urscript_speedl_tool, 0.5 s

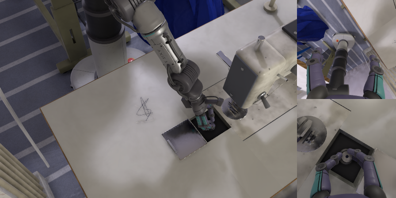R 162 757 372, 48 82 -31, -39 -12 -91, 12, tips 0 -13 96, 8 7 95, -8 14 97. L 85 492 774, 0 100 0, -21 0 -98, 83, tips 0 50 96, 8 -49 97, -8 -49 97. Camera 760, 0 86 51, 100 0 0

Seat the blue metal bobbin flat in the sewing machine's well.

speedl(in_tool([0.000, 0.000, 0.001, 0.00, 0.00, 0.00]), a=5) # right
rq_move(203) # right
set_thumb([0.000, -0.012, 0.002]) # right
set_index([0.000, 0.005, 0.001]) # right
set_middle([0.000, 0.016, 0.003]) # right
speedl(in_tool([0.000, 0.000, 0.000, 0.00, 0.00, 0.00]), a=5) # left
rq_move(0) # left
set_thumb([0.000, 0.000, 0.000]) # left
set_index([0.000, 0.000, 0.000]) # left
set_middle([0.000, 0.000, 0.000]) # left
